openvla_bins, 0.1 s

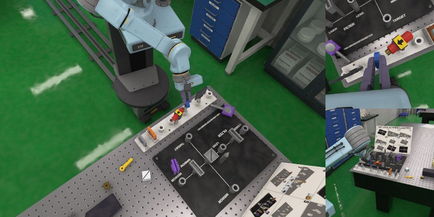R 92 -32 891, 21 89 40, -92 32 -23, 10. Camera 860, 3 -50 -87

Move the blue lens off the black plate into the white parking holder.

128 128 128 128 128 128 0
